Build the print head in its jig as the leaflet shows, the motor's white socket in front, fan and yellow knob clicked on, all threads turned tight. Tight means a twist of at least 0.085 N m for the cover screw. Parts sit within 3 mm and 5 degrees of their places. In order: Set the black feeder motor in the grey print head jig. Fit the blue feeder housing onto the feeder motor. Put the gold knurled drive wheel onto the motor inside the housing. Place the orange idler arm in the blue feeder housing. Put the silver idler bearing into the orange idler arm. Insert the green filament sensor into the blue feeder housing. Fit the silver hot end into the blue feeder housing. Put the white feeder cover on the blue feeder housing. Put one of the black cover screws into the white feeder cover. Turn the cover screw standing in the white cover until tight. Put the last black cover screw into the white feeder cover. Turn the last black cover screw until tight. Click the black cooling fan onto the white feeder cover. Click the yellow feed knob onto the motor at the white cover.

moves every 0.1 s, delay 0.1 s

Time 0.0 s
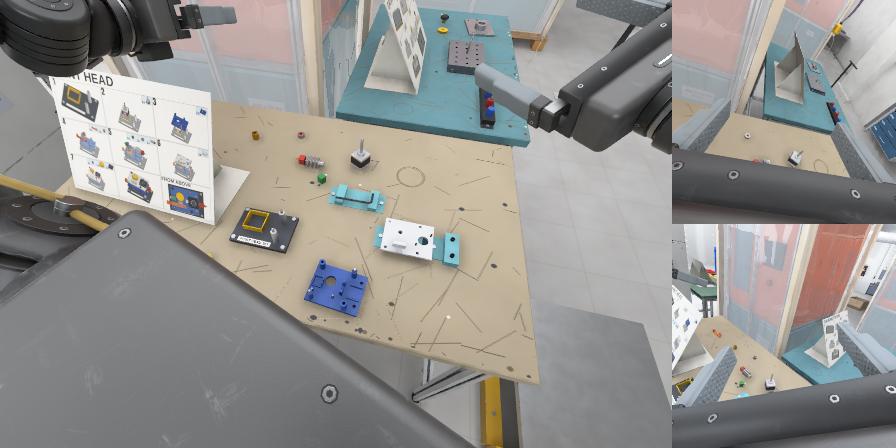C556 R549534329455507589579457544110e628568258 L448550379542529586590478463110e366511288 E534555

hold
R500498500 L500498500
R500492500e500492500 L500492500e500492500
R500484500e500484500 L500484500e500484500
R500476499e500476500 L500476499e500476499
R500471499e501470501 L500471499e502472498
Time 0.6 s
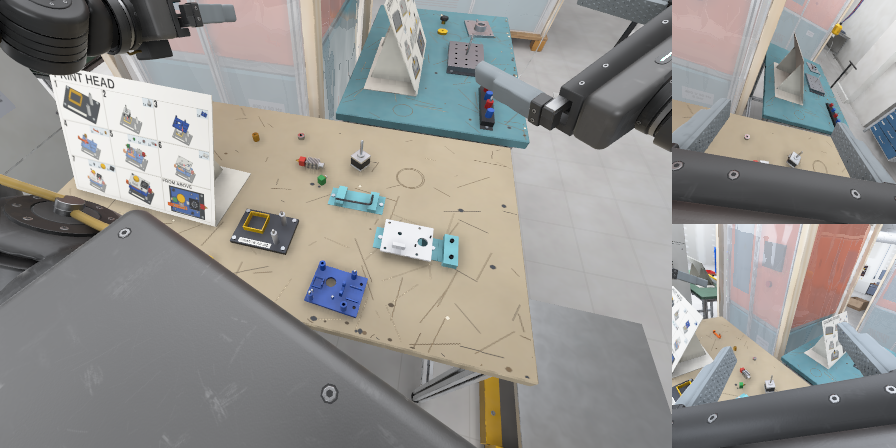C556 R549534329455507589579457544110e628566258 L448550379542529586590478463110e366509288 E534555

R500472499e501471501 L500472499e501473498
R500474500e500474500 L500474500e501474499
R501477500e500477500 L500476500e500476500
R500477500e500477500 L500476501e500477501
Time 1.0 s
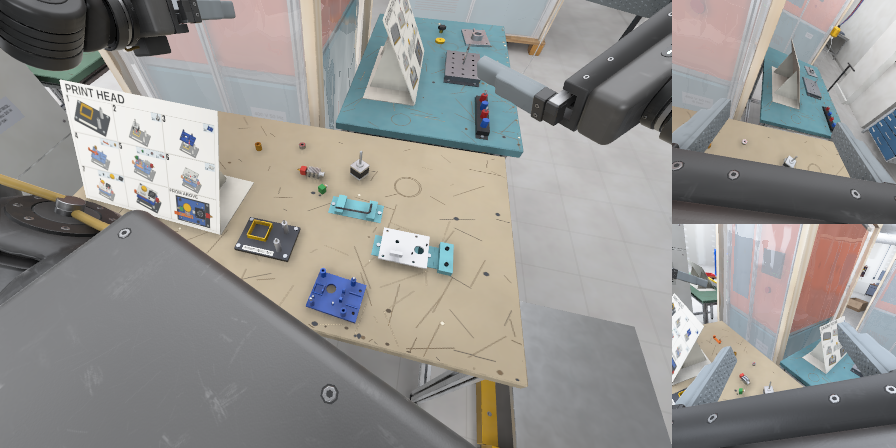C556 R549532329455507589579457544110e628565258 L448548379542529586590478463110e366508288 E534555

R500478500e500478500 L500477500e500478501
R500478499e500478500 L500478500e500478501
R500478500e500478500 L500478499e500478500
R500481500e500482499 L500481500e499481502
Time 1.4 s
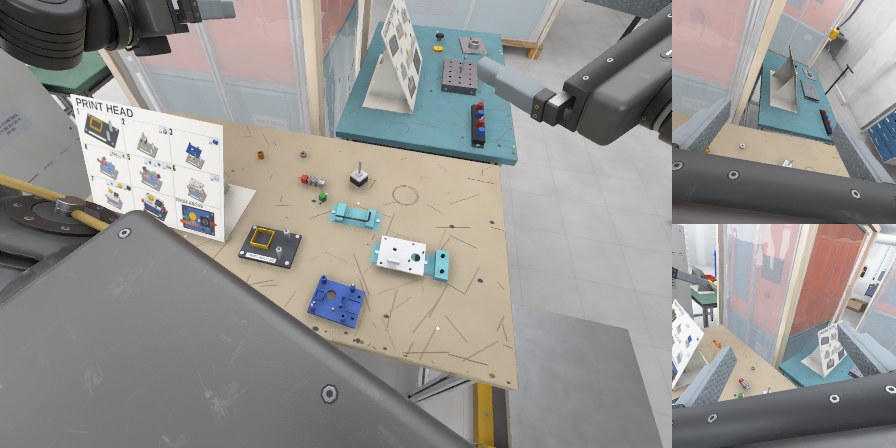C556 R549533329455507589579457544110e628565258 L448548379542529586590478463110e366508288 E534555

R500487500e499489499 L500488500e498487503
Le498495503
hold
hold
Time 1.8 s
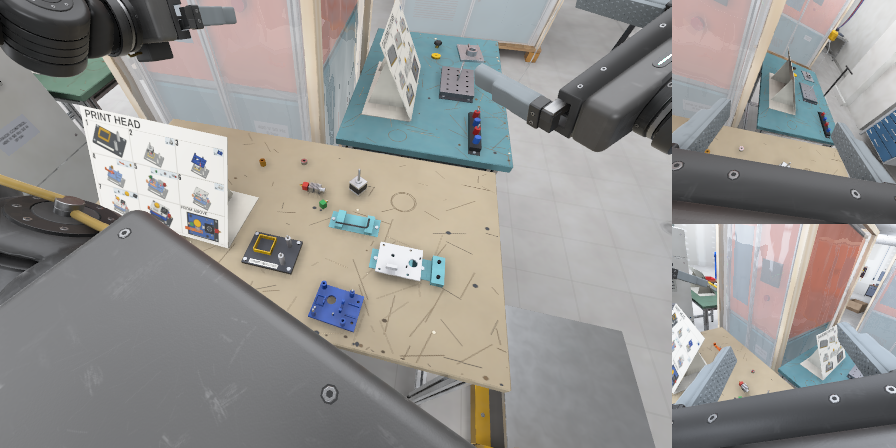C556 R549535329455507589579457544110e627569258 L448551379542529586590478463110e366511289 E534555

hold
hold
R506492498497501501500
R513488496493501501500
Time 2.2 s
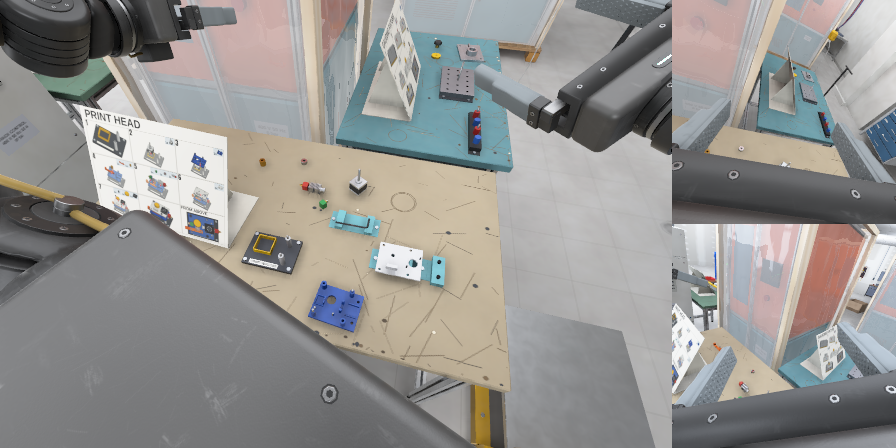C556 R549534329455507589579458544110e627568258 L448550379542529586590478463110e366511288 E534555

R525499492486502502500
R534519488480503503500e528466468
R542533486476506504500e531470461 L501499499
R545535486476507504500e527470458
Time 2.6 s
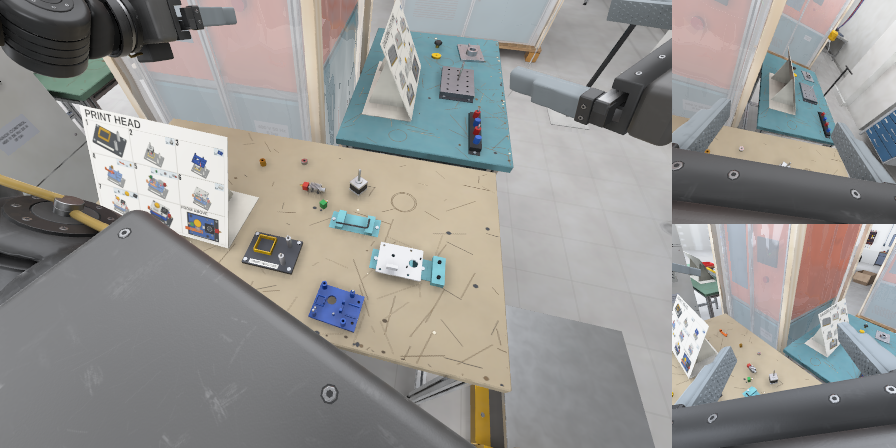C556 R559537326457523587582469548110e634557252 L448551379542529586590478463110e366511288 E534555

R544536485476508503500e522472461
R543534485476509503500e519471462
R543536483476510503500e515472463
R545537481476512504500e513479466 L499500500
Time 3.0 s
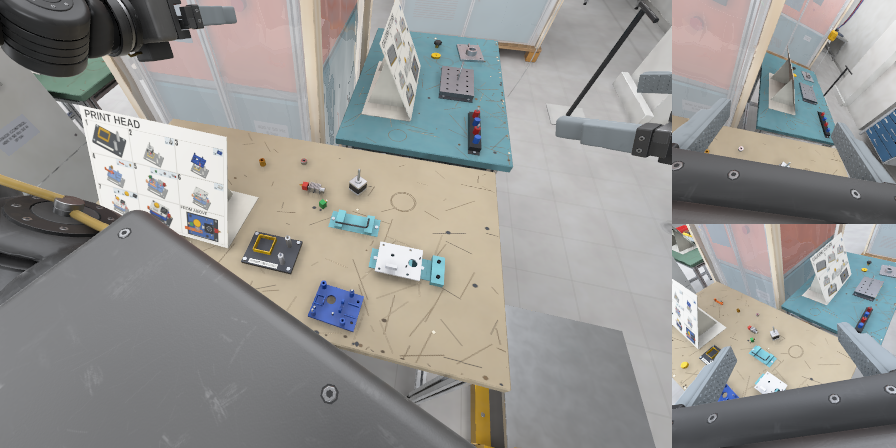C556 R578552319466551579589491544110e645543233 L448550379542529586590478463110e366511288 E534555

R548540477477514504500e510480466
R550542473478515504500e509481464
R549543469479517504500e509484463
R548543466481518504500e507490465
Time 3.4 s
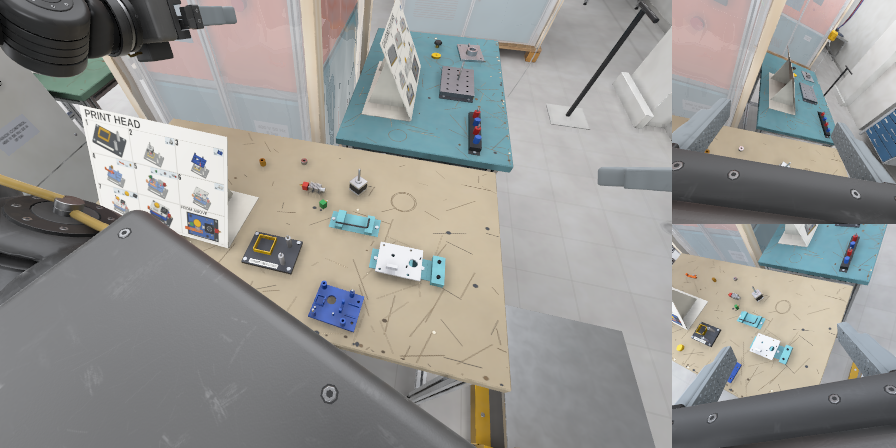C556 R594566311475569569595505530110e648538223 L448550379542529586590478463110e366511288 E534555

R546543465483519504500e506500469
R544543464485520504500e505499467
R544543463486521504500e505504468
R544543461487521503500e504505468
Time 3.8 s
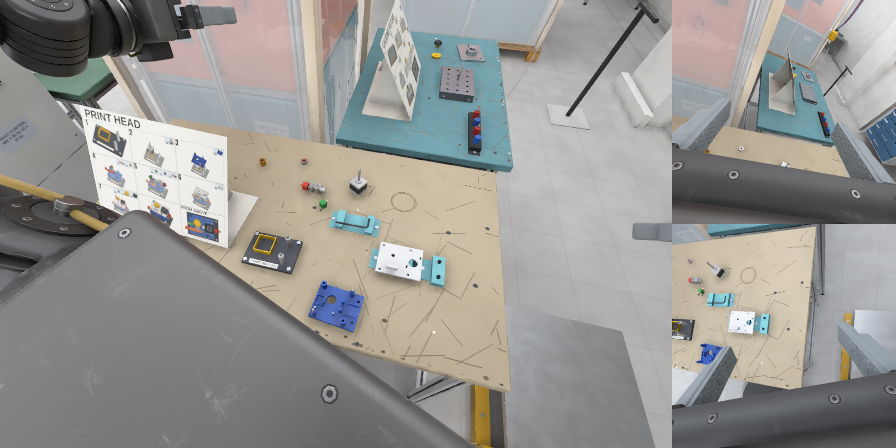C556 R613584296488582556599515498110e651537206 L448550379542529586590478463110e366511288 E534555

R543543460488521502500e502504471
R541542460489522501500e502506472
R539542458490523500500e501510474
R536543456490524500500e501510474
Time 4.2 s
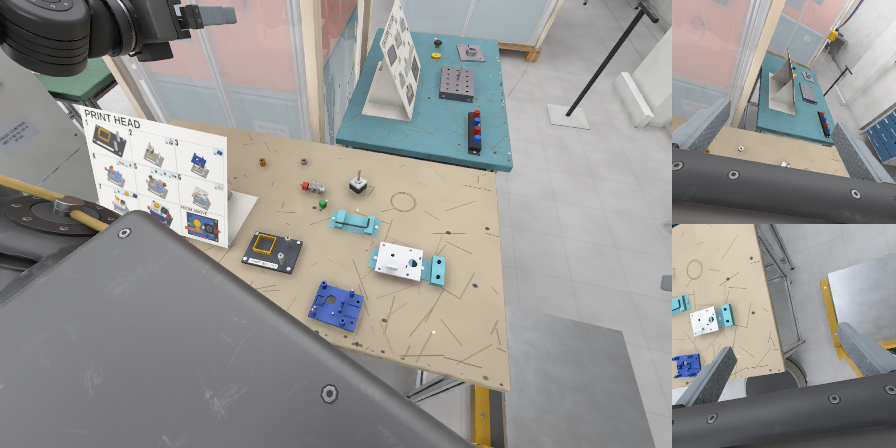C556 R628598283499589546595515472110e652539198 L448550379542529586590478463110e366511288 E534555

R533543454492524498500e499508476
R532542453493525497500e499509476
R529543451494525496500
R527542451495524495500
